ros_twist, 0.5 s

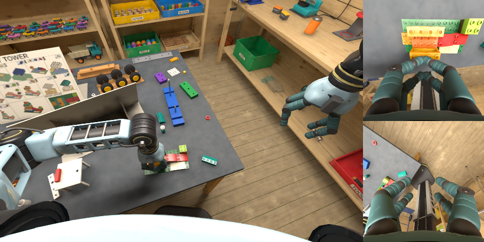R 362 -291 1127, -7 4 -100, -54 -84 0, 46, tips 19 -31 131, 19 31 131, -19 31 131, -19 -31 131. L 295 114 909, -7 -1 -100, 22 -98 0, 0, tips 19 4 131, 19 -6 130, -19 -5 131, -19 5 131. Base. Head 4 56. Camera 121 5 1464, 56 4 -83, 7 -100 0

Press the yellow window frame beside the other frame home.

right_twist: {linear: {x: -0.001, y: 0.001, z: 0.000}, angular: {x: 0.00, y: 0.00, z: 0.00}}
right_gripper: {position: 0.046}
right_thumb: {thumb_x: 0.000, thumb_y: 0.000, thumb_z: 0.000}
right_index: {index_x: 0.000, index_y: 0.000, index_z: 0.000}
right_middle: {middle_x: 0.000, middle_y: 0.000, middle_z: 0.000}
right_ring: {ring_x: 0.000, ring_y: 0.000, ring_z: 0.000}
left_twist: {linear: {x: 0.005, y: 0.001, z: -0.006}, angular: {x: 0.00, y: 0.00, z: 0.01}}
left_gripper: {position: 0.000}
left_thumb: {thumb_x: 0.000, thumb_y: -0.019, thumb_z: -0.016}
left_index: {index_x: 0.000, index_y: 0.025, index_z: -0.027}
left_middle: {middle_x: 0.000, middle_y: 0.024, middle_z: -0.027}
left_ring: {ring_x: 0.000, ring_y: -0.024, ring_z: -0.027}
cmd_vel: {linear: {x: 0.000, y: 0.000}, angular: {z: 0.000}}
head: {pan: 0.00, tilt: 0.00}
